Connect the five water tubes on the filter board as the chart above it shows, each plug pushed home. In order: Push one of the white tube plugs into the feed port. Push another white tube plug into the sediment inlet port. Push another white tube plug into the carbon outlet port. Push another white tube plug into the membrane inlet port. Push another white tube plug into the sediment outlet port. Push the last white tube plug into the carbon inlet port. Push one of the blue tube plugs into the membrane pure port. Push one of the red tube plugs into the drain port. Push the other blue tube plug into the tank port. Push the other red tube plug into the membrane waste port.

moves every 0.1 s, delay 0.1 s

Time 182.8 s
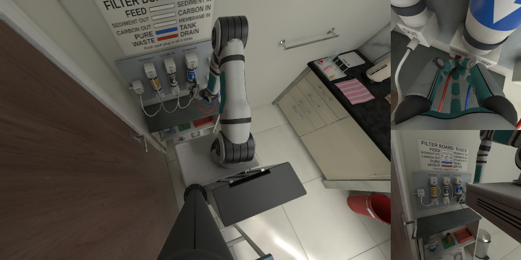C569 R497710408449561561579561505006t500491645i510498646m503508644r490513648l485496647e530572352

R500498501i501499501r505495498l506501499
R501499499501500500500m503501502r505494498
R501500497500499500500r506493497l508502497
Rr506492496l507503497
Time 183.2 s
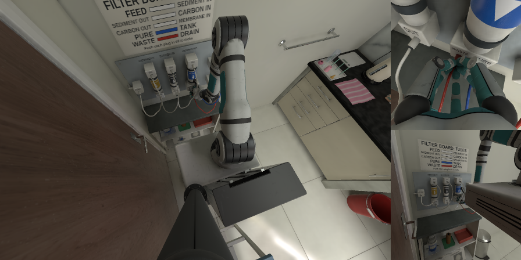C569 R497710406449561561579561505009t500489647i512496647m506509646r492513649l487494648e531572351

Rl507504497
Rr505492495l507505496
Rr505491495
Rl507505496
R501498500500500500500r505490495l507506496
Rr505490494l508506495
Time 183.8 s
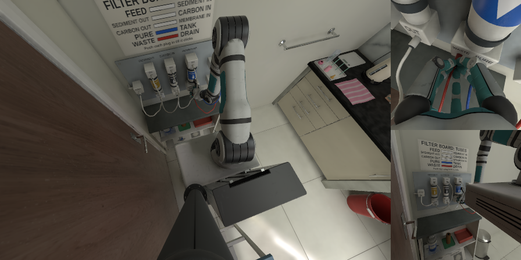C569 R497710406449560561579561505008t500489647i512496647m506509646r493512648l488494648e531572351

Rr505489494
Rt500499500i500500499m501501500r504490494l506506495
R500499501499500500500t500495500i503499499m503504500r501493494l502506495
R500499501498499499500t500493500i505498499m504506500r499496493l499505495
R500499501497499499500r499497494l498505495
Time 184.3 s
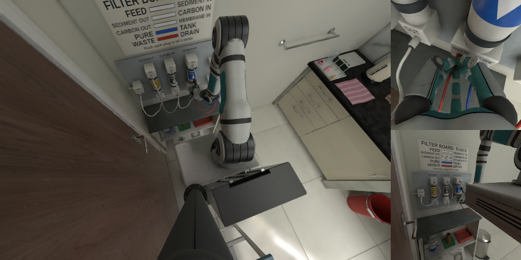C569 R497710407449562560579561505014t500485646i514496646m509512646r492512646l487494646e531571351

R501499501497499499500r499497495l498505496
R501499499l498504498
Rr500496497
Rr500496498l499504500
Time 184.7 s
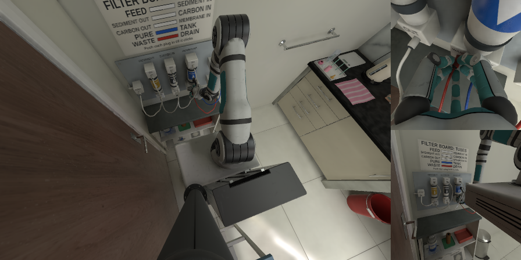C569 R496710407449564558580560504020t500481647i517494646m510514646r489514644l484495644e531570350

Rm502501501r500496499
Rt500502500i499500500m500500501r499500501l496501502
Rt500505500i496501500m498497501r501499502l500500502
Rt500505500m497496500r503496501l504501502
Rt500505500i495502500m497495499r502498501
Ri496501500r503496500
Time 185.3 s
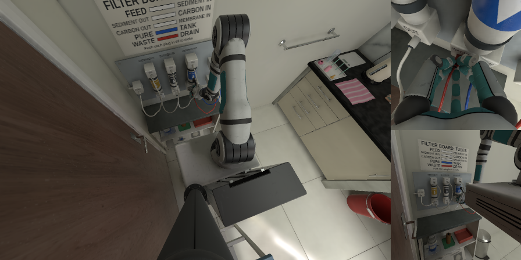C569 R497710407449564558580560504015t500486647i514495647m509512647r490514647l484495647e531570351

Rt500501500i498501500m499499500
Rt500505497i493502496m495494496r505492495l509503495
Rt500501500i498501500m499499500r501497499l503501499
Rt500502499i497501499m499498499r502495498l504502498
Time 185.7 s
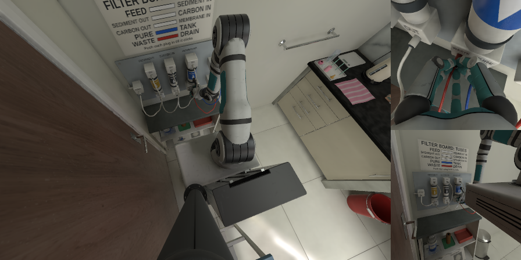C569 R497710407449564557580560504008t500489646i511496646m506509646r492513647l486495647e531570351

Rt500504498i493502496m496494497r504492496l508504496
Rt500505497m496494496r505491495
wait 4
R500499500
hold
R501499499
hold
R501499499
hold
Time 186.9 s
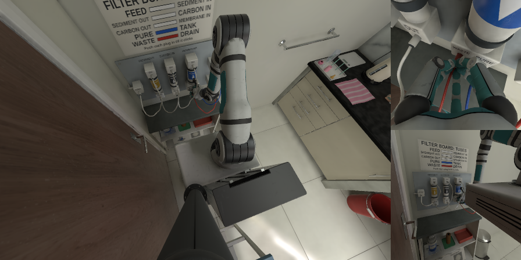C569 R497710406449564558580560504006t500490645i510497646m505508645r493512647l487494647e531570351

hold
hold
R501499498
hold
R501499498
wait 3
R500498501t500502498i495501497m498497497r503493496l506503496
R500498503t500495500i502499499m502503499r499499498l499501498
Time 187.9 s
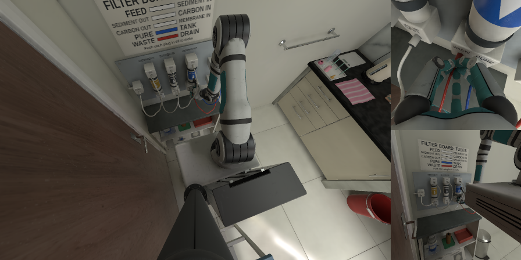C569 R497710406449564558580560504006t500490645i510497646m505508645r493512647l488494646e531570350

R500498503t500488501i510497501m507509501r494505500l492499500
Rt500487501i512496501m509511502r493507500l490498500
R500499500t500490501r493507500l491498500
Rr496505500
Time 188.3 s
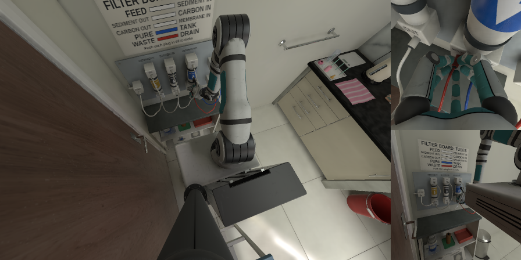C569 R497710407449564558580560504024t500478646i519494646m510515645r488517646l480493646e531570351

Rm504505502r499502501l498500501
R502499499500500501500m504506502
R505495498499499504500i501500500m505506502r501500500
R509491496498499507500m505506502
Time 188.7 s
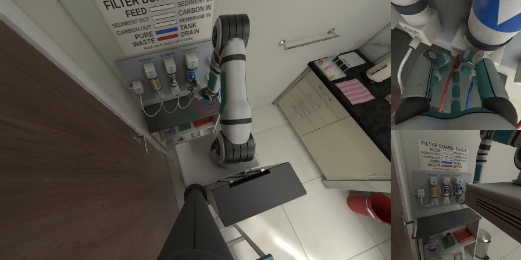C569 R497710407448564557579561504031t500476646i523493646m512517646r485520647l476492647e531570351

R511490492497500507500m504505502
R509492487498500506500m500501501
R508494483499500505500m499498500
R508496480499500504500m498497499
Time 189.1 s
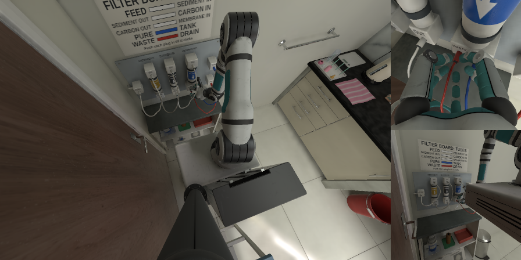C569 R500706403442560555573568502035t500475646i523493646m516522648r486520647l477493647e536568350

R509496478499500503500
R510497475499500503500
R511499471
R512501468500500502500
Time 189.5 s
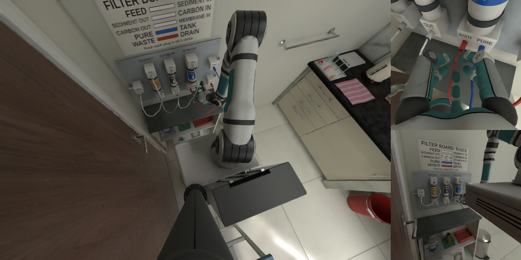C569 R505705391440558554570571501033t500475646i523493646m515520647r486520647l477493647e542567349

R514503465
R515506463499499501500
R516509461
R517511459500500500500
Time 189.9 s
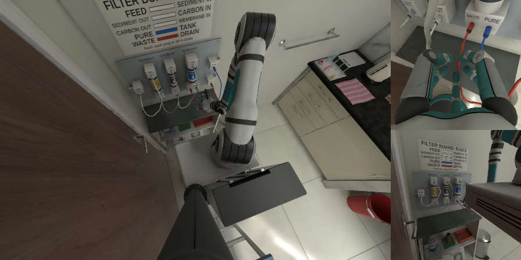C569 R511708376439558554569572501033t500475646i523493646m515520647r486520647l477493647e551570350

R518515458501500499500
R517519459501500498500
R516522463501500497500
R514521468501500496500
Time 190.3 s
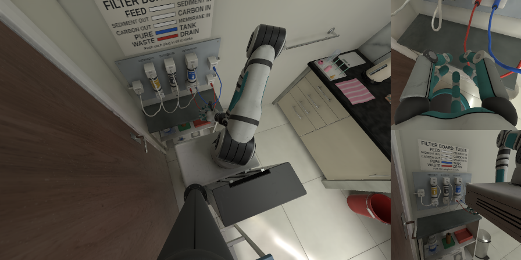C569 R518716359441559555571570502033t500475646i523493646m515520647r486520647l477493647e565582353

R510515478
R505507488
hold
hold
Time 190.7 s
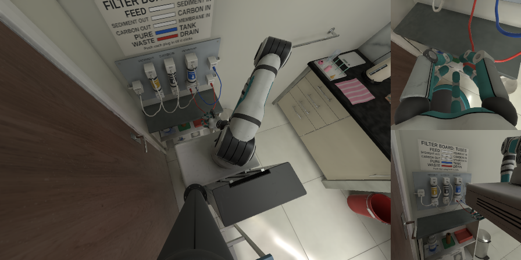C569 R521720353442560555572569502033t500475646i523493646m515520647r486520647l477493647e573588352

hold
R500500499
hold
hold
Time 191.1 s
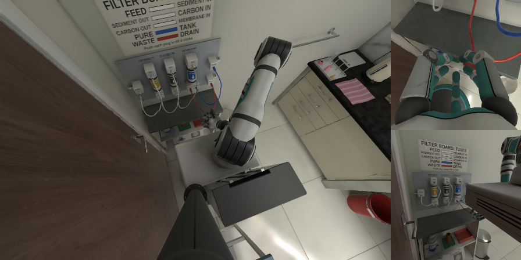C569 R521720353442560555573569502033t500475646i523493646m515520647r486520647l477493647e573588352

hold
hold
hold
hold
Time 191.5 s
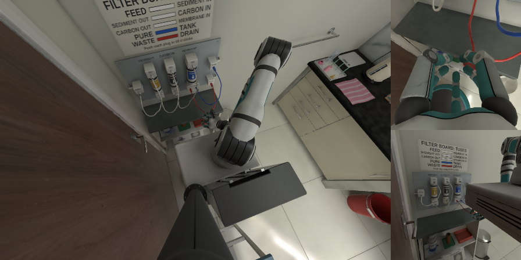C569 R521720353442560555573569502033t500475646i523493646m515520647r486520647l477493647e573588352

hold
hold
hold
hold
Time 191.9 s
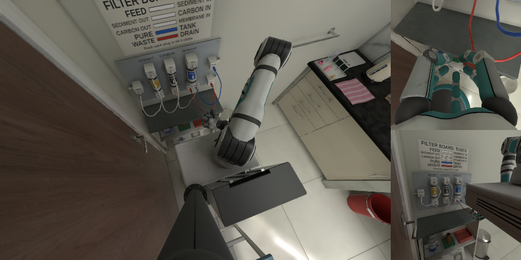C569 R521720353442560555573569502033t500475646i523493646m515520647r486520647l477493647e573588352

done
